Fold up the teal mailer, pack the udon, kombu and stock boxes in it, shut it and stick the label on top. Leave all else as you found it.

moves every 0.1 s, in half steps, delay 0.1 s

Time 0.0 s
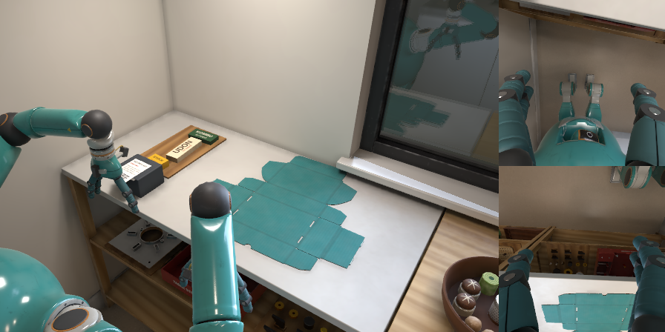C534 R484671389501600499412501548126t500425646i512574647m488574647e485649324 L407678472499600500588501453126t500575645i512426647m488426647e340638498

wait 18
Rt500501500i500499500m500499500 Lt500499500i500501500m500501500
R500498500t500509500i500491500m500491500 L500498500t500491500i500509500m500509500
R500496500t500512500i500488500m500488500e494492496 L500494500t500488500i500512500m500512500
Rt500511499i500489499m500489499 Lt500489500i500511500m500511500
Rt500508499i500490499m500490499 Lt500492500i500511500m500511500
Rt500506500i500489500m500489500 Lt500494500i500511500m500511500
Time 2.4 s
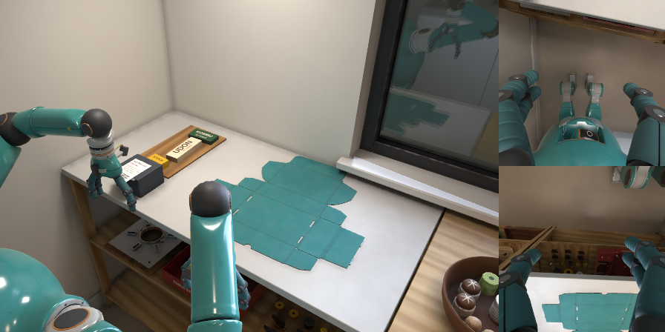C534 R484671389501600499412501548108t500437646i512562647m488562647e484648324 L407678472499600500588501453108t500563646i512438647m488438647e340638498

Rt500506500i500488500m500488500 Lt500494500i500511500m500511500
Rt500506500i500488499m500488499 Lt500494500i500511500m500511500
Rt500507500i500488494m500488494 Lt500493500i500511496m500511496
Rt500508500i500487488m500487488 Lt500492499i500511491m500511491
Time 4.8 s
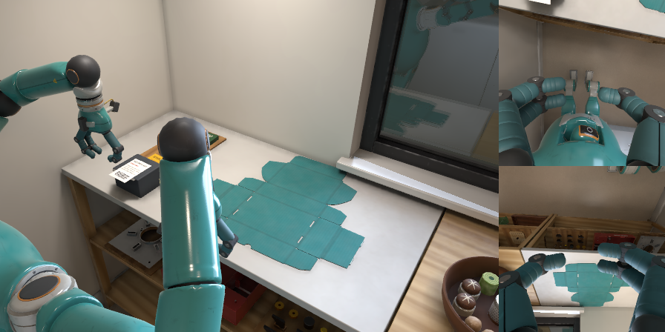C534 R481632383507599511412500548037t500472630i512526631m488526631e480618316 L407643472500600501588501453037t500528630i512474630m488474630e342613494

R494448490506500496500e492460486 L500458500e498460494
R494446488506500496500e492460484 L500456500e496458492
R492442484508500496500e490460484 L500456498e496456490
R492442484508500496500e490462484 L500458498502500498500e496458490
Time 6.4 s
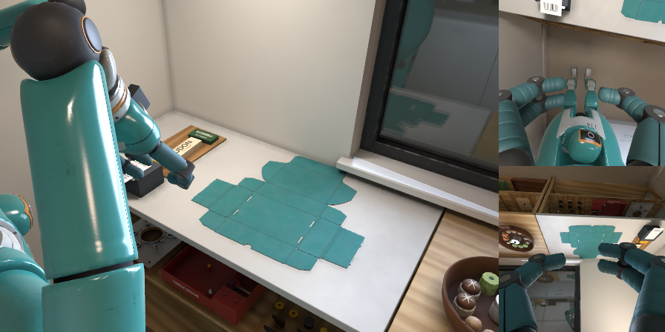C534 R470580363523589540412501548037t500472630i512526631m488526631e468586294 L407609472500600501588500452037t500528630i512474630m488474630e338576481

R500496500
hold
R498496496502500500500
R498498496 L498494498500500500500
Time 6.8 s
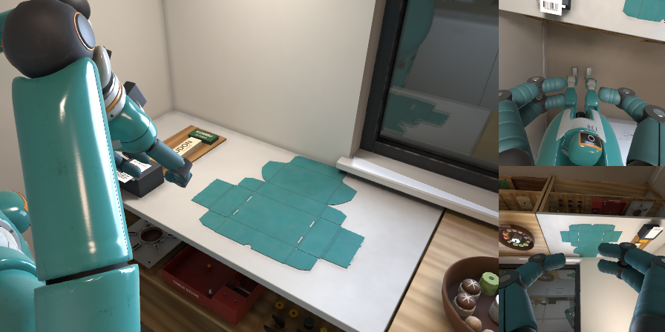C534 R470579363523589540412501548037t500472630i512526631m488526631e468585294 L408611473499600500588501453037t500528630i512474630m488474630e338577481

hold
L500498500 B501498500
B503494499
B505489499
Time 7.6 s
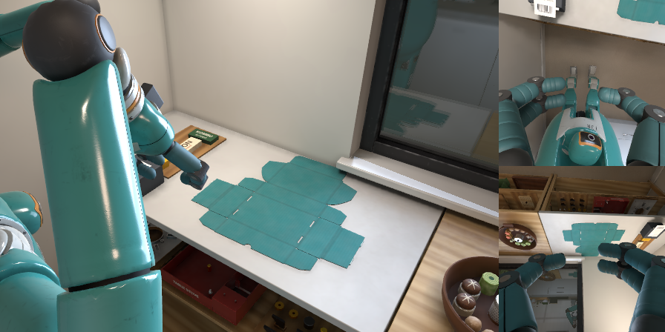C534 R477579362523588540413501549037t500472630i512526631m488526631e475585293 L415610472499600500588501452037t500528630i512474630m488474630e346577481

B514471497
B515469497
B516467496
B517465495
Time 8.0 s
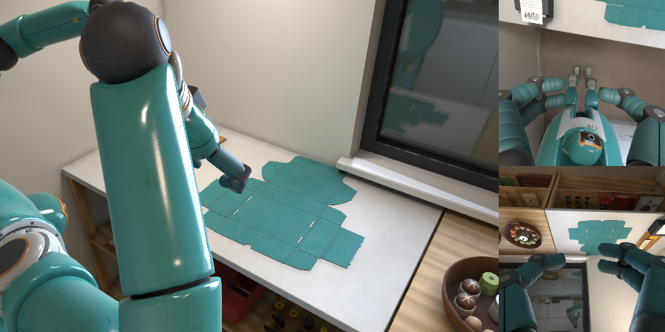C534 R490579360524588540413501550037t500472630i512526631m488526631e487585291 L429610470499600500587501451037t500528630i512474630m488474630e360577480

B518463495
B518462496
B518462496
B518462496
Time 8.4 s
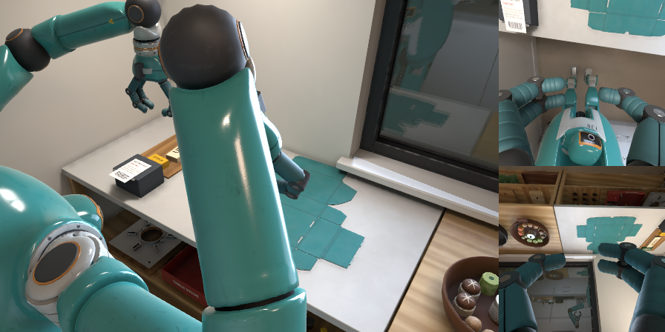C534 R508579357524588540414501551037t500472630i512526631m488526631e504585288 L448610469499600500587501450037t500528630i512474630m488474630e379577479

B518462495
B517463495
B517465496
B516466496
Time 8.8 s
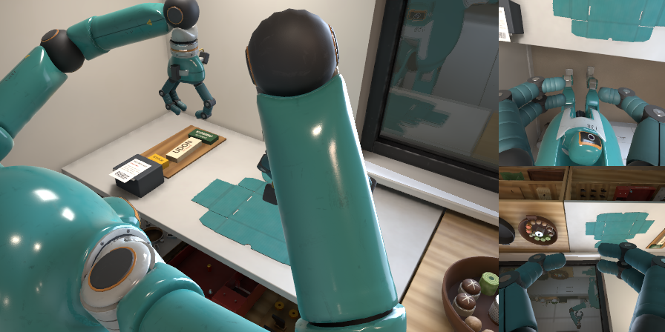C534 R526579354525588539415501552037t500472630i512526631m488526631e521585285 L468610466499600500586501449037t500528630i512474630m488474630e399577477

B515468496
B514471497
B513475497
B511478497
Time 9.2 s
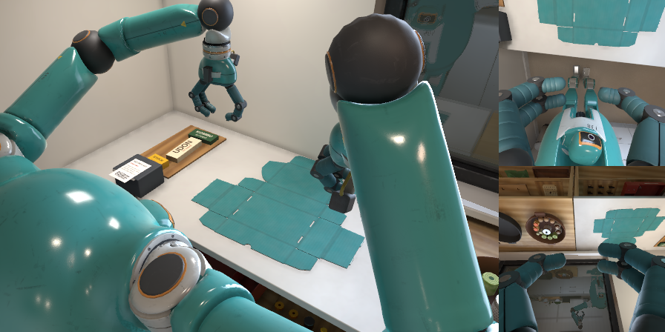C534 R539579351525588539415501553037t500472630i512526631m488526631e535585282 L482610464499600500585501448037t500528630i512474630m488474630e416577476

B509481498
B507484499
B505488499
B503493499
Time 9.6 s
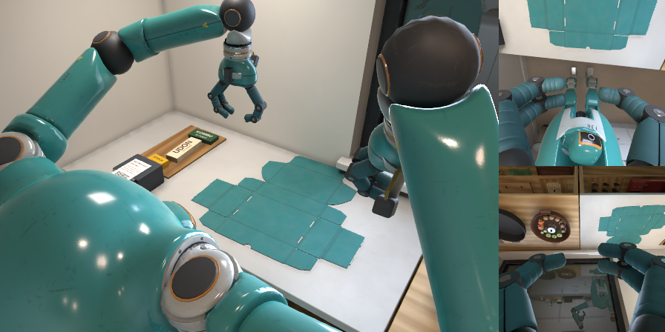C534 R550579349525588539415501553037t500472630i512526631m488526631e544585280 L494610462499600500585501447037t500528630i512474630m488474630e426577475

hold
hold
hold
hold
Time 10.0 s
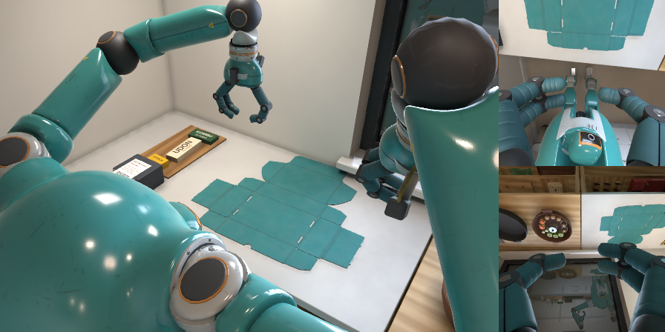C534 R552579349526588539416501554037t500472630i512526631m488526631e546585280 L496610462499600500585501447037t500528630i512474630m488474630e428577475

hold
hold
hold
hold
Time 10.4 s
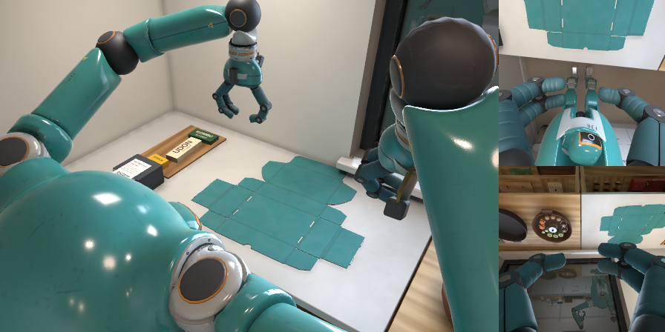C534 R552579349526588539416501554037t500472630i512526631m488526631e546585280 L496610462499600500585501447037t500528630i512474630m488474630e428577475

L500502498498500500500
L504504494494502498500
L508508486490506496500
L512512478484508492500e496510506
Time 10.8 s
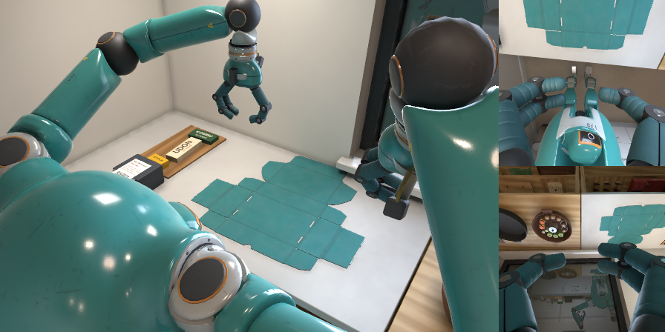C534 R552579349526588539416501554037t500472630i512526631m488526631e546585280 L496610462499600499585500447037t500528630i512474630m488474630e428577475

L516514468476510490500e494512508
L518512460470512486500e492518510
L521512454464514482500e492526512
L523506446460514480500e490530514
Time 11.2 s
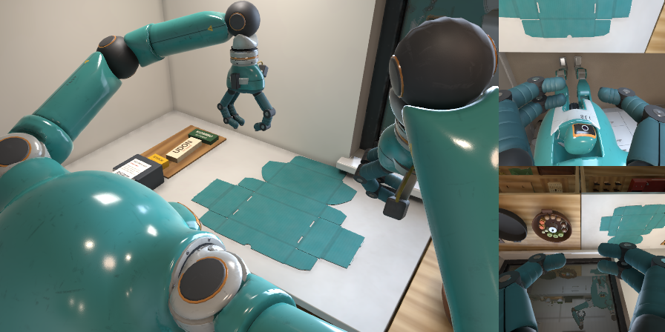C534 R552579349526588539416501554037t500472630i512526631m488526631e546585280 L500613454506598481580484442037t500528630i512474630m488474630e427580477

L525502442454512477500e490536516
L527490440448510473500e486540518
L529474442444508469500e484540516
L531466446440504467500e484548518
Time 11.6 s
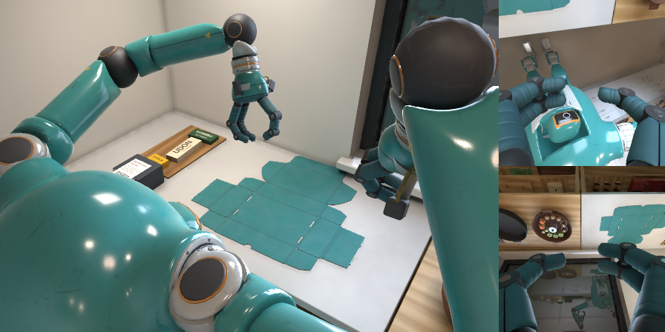C534 R552579349526588539416501554037t500472630i512526631m488526631e546585280 L506613441519584449569452446037t500528630i512474630m488474630e425587480

L533450456436496465500e480550516
L536438474434490465500e478552516
L536426496432482465500e474554514
L538428522430474467500e472560514
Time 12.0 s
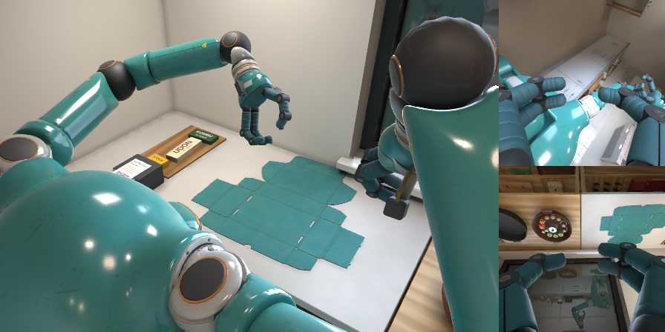C534 R552579349526588539416501554037t500472630i512526631m488526631e546585280 L512603431534551421554421472037t500528630i512474630m488474630e421597483

L539424550430466469500e470560510
L539436580430458475500e468564508
L537454608430450483500e464564506
L536480632430444493500e462566504
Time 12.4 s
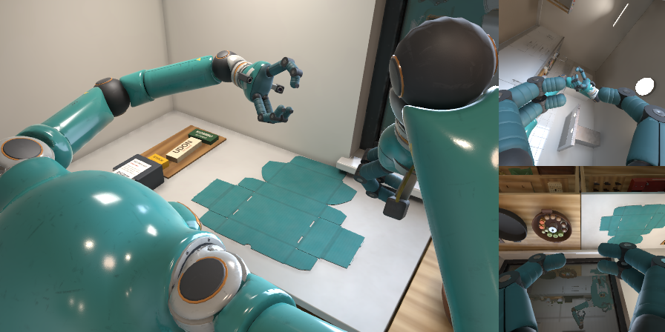C534 R552579349526588539416501554037t500472630i512526631m488526631e546585280 L522584440561491422530411534037t500528630i512474630m488474630e415610485

L530510652434442503500e462564500
L520546660436442513500e460564496
L512580662440442523500e462562494
L510606660444442533500e470556492
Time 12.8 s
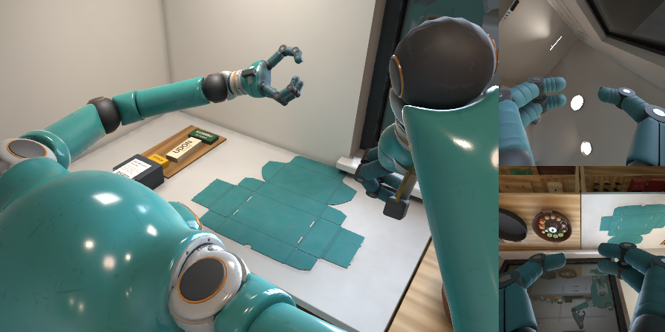C534 R552579349526588539416501554037t500472630i512526631m488526631e546585280 L529583468584463459509435576037t500528630i512474630m488474630e406623486

L510618656450444539500
L508624648456450543500e504536490
L500634634459454544500e512532490
L487644610461462548500e514530490
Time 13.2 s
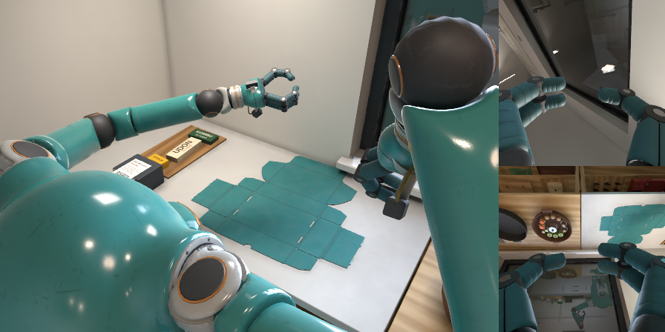C534 R552579349526588539416501554037t500472630i512526631m488526631e546585280 L532609508598485515481471594037t500528630i512474630m488474630e403632484

L475648586459468550500e514530488
L467650558457478551500e516526488
L458648532457484551500e514524488
L454640509459492548500e512524488
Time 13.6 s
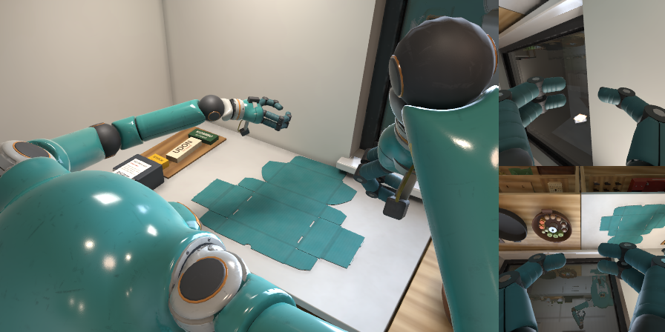C534 R552579349526588539416501554037t500472630i512526631m488526631e546585280 L527642528589528535466491594037t500528630i512474630m488474630e406638482

L452628491459496544500e512520490
L450608483458498538500e512512494
L450582489458492534500e514500498
L448556503460482532500e516488502
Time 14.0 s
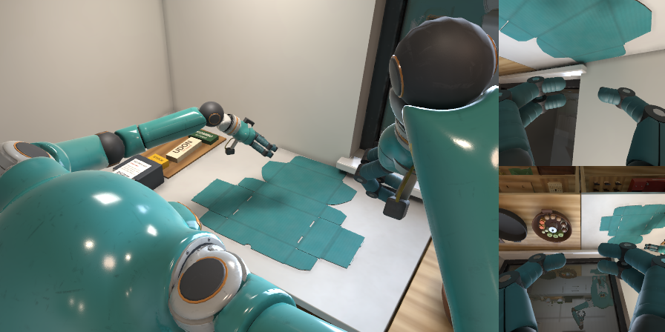C534 R552579349526588539416501554037t500472630i512526631m488526631e546585280 L516671527573564524463509592037t500528630i512474630m488474630e408643480

L446532517464472530500
L446514525470468528500
L448508525474468526500
L452502521478468522500
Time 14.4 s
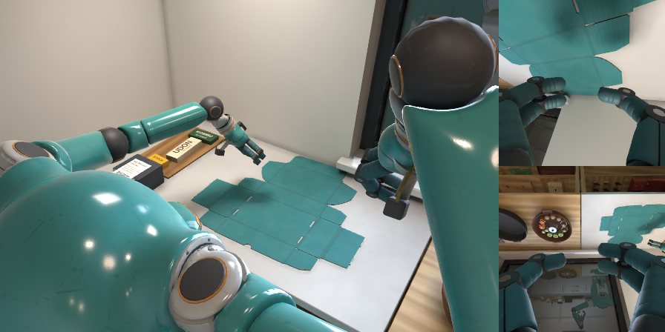C534 R552579349526588539416501554037t500472630i512526631m488526631e546585280 L505680529553583514444522580037t500528630i512474630m488474630e411639481

L460498514482472518500
L468498510484478514500
L476496508488484510500
L482498504494488508500
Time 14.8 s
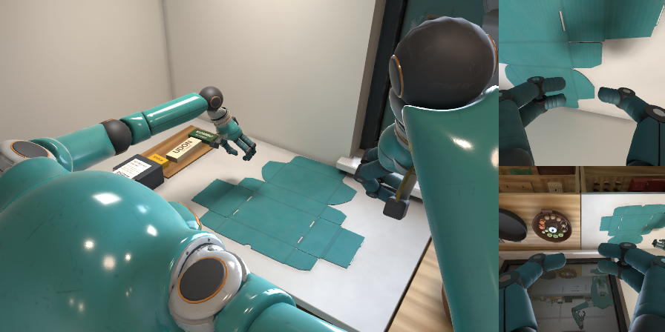C534 R552579349526588539416501554037t500472630i512526631m488526631e546585280 L495680533539592511426524563037t500528630i512474630m488474630e413634482

L490498502496494504500
L498498500498498502500
L500500500
hold
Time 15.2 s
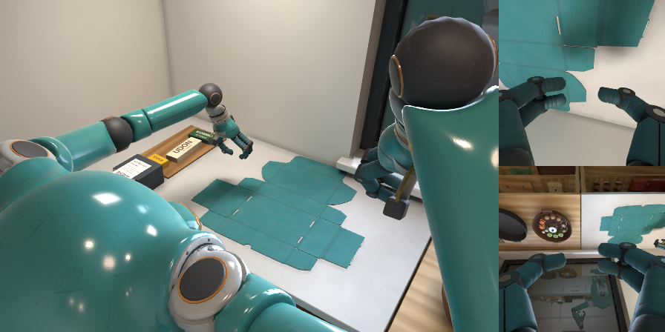C534 R552579349526588539416501554037t500472630i512526631m488526631e546585280 L493680533535593509422524558037t500528630i512474630m488474630e414633482

hold
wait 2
R500502500500500502500
R500504502500498502500
R498506502500496504500
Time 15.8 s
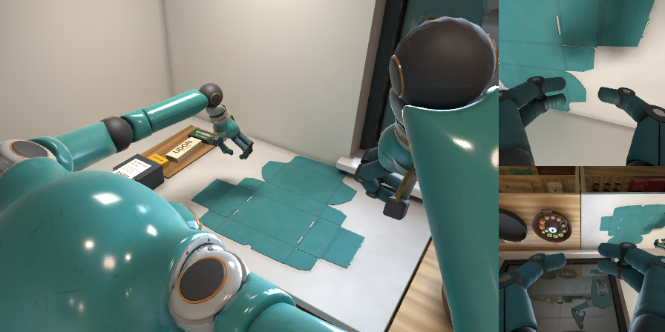C534 R552579349525589539416500554037t500472630i512526631m488526631e546585280 L493680533535593509422523558037t500528630i512474630m488474630e414633482

R498506502500496506500
R498508504502496508500
R498510504502494508500
R496510504502494510500e504510500
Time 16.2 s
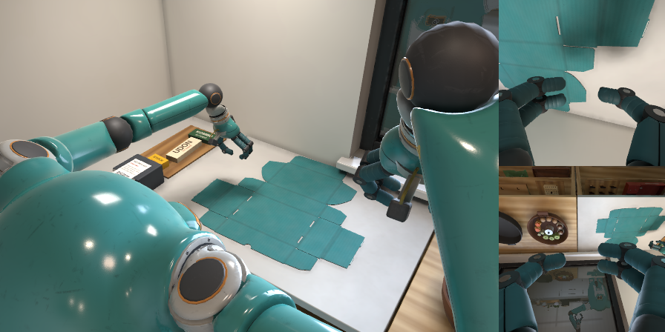C534 R551581349520589540414497551037t500472630i512526631m488526631e545586279 L493680533535593509422523558037t500528630i512474630m488474630e414633482

R496512506502492512500e506512502
R496514506502492512500e502512498
R496514506502492514500e500512496
R494514508504490516500e500512496
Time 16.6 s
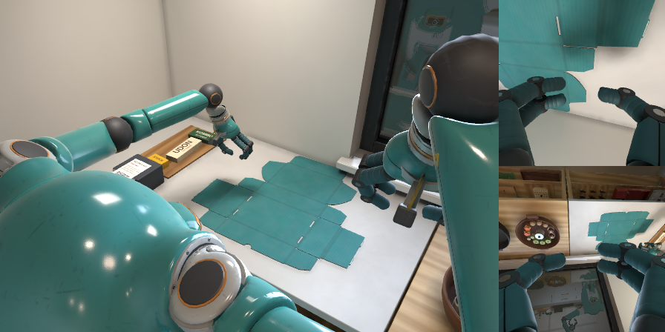C534 R550583351511590542412489546037t500472630i512526631m488526631e546589279 L493680533535593509422523558037t500528630i512474630m488474630e414633482

R494516510506488518500e502516496
R494516508506490518500e502518496
R494516508506490520500e502518496
R494516510508488522500e502520496
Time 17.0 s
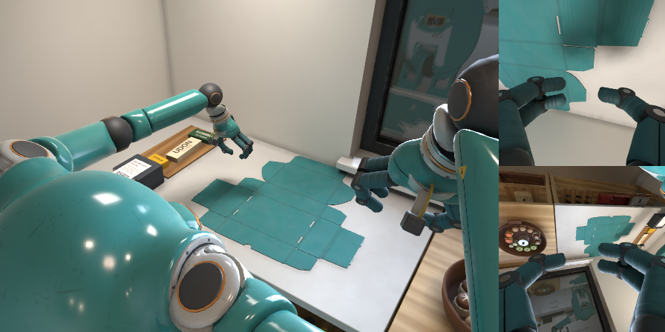C534 R549587353496589546411476538037t500472630i512526631m488526631e546592278 L493680533535593510422523558037t500528630i512474630m488474630e414633482

R492514512510486522500e502520496
R492514512512488524500e500520496
R494512514512488526500e504526498
R494510514514488528500e506528500
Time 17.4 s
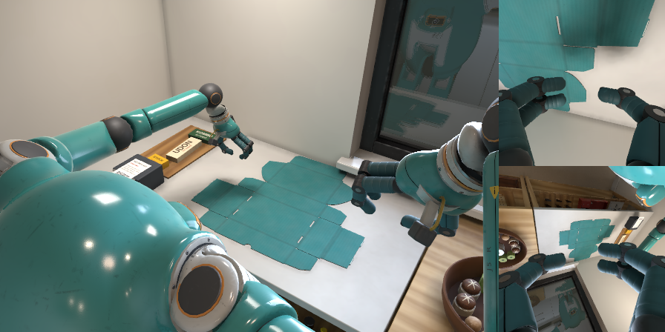C534 R547590355476583551413458528037t500472630i512526631m488526631e546596277 L493680533535593509422523558037t500528630i512474630m488474630e414633482

R494508516516488528500e504528498
R496508516518488530500e504528500
R498508516518488532500e504532500
R500506518520490534500e506536502
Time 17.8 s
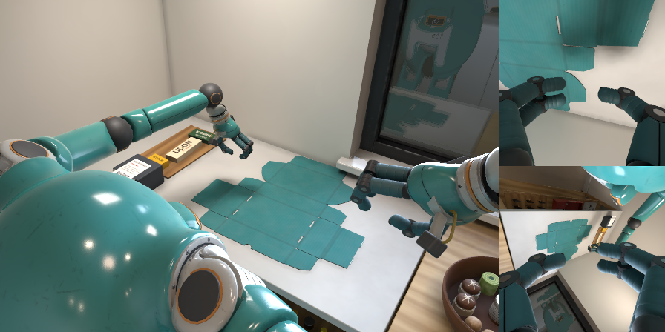C534 R545592359455569557423438514037t500472630i512526631m488526631e547602277 L493680533535593509422523558037t500528630i512474630m488474630e414633482

R504502518522492534500e506534504
R506500518524492534500e504536502
R510500522524492536500e510540510 L500502500
R514498522524494538500e508538508
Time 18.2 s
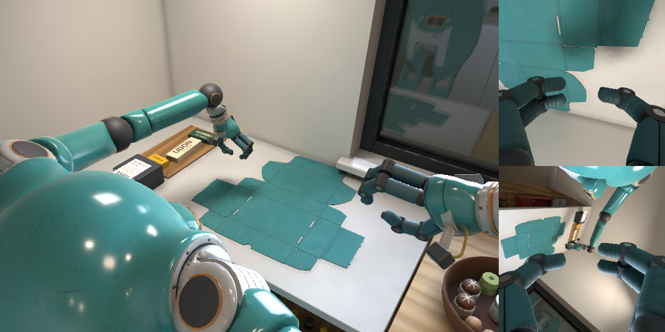C534 R545592362438548562438422499037t500472630i512526631m488526631e548610277 L493680533535593509422523558037t500528630i512474630m488474630e414633482

R520502524524496540500e506540508
R522502526524498540500e506544510
R528504528524498542500e508546514
R532504530522500542500e510544518
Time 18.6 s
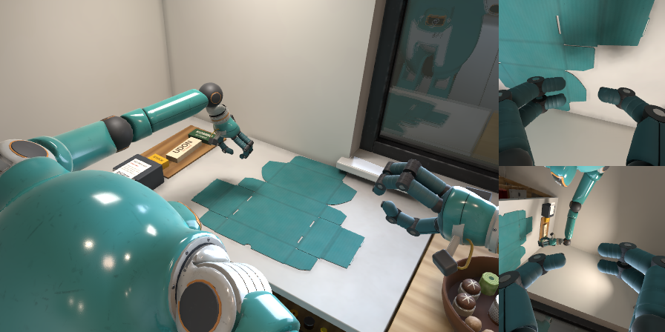C534 R549591368425512565467408478037t500472630i512526631m488526631e550619280 L493680533535593509422523558037t500528630i512474630m488474630e414633482

R538508532523502544500
R540514536521504546500
R544518539519504546500
R547524545517506546500
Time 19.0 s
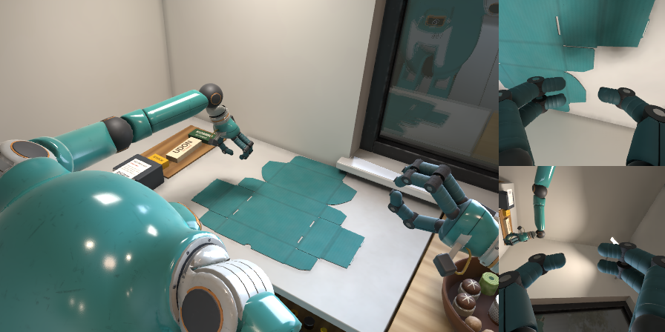C534 R555592374426480564494407464037t500472630i512526631m488526631e552629284 L493680533535593509422523558037t500528630i512474630m488474630e414633482

R549532549513506546500e510540530
R549540555509506546500e510534530
R547548561507508546500e508540534
R547556569505514544500e506546538
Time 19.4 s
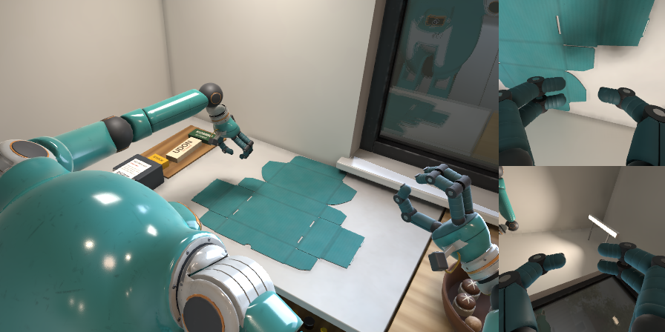C534 R566597384441449562524415453037t500472630i512526631m488526631e555638291 L493680534535593510422523558037t500528630i512474630m488474630e414633482

R549564581504522540500e509544544
R553568595504536530500e509548552
R551562599502550514500e507548556
R547548591498556498500e503540552
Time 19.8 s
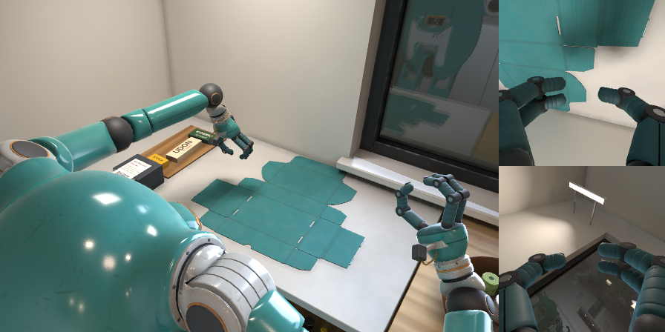C534 R579610404472430566541429442037t500472630i512526631m488526631e557648301 L493680533535593509422523558037t500528630i512474630m488474630e414633482

R541534580496558486500e503532548
R537528572492558480500e501530544
R533526568488556476500e498528542
R529518566486552472500e498524542
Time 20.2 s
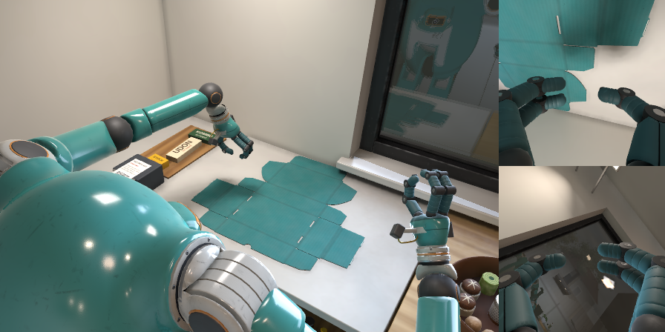C534 R589619422497432573510427432037t500472630i512526631m488526631e558656312 L493680533535593509422523558037t500528630i512474630m488474630e414633482

R525518564484550472500e499520544
R523520562482546470500e498520542
R517516562478542468500e499518544
R513520562476540468500e497518544
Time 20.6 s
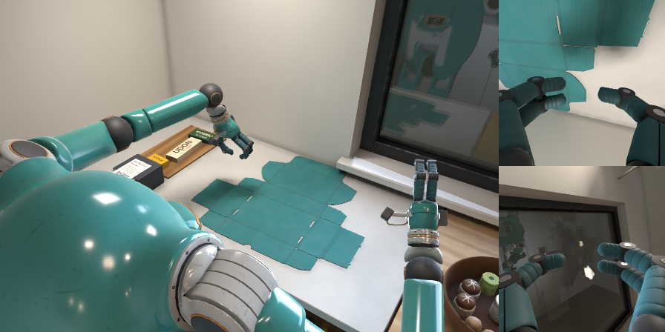C534 R594623435511438578475423442037t500472630i512526631m488526631e557661322 L493680533535593509422523558037t500528630i512474630m488474630e414633482

R507516562476536466500e497516544
R501518564474532466500e497514546
R495518564472530466500e497512546
R491516562472526464500e495510546
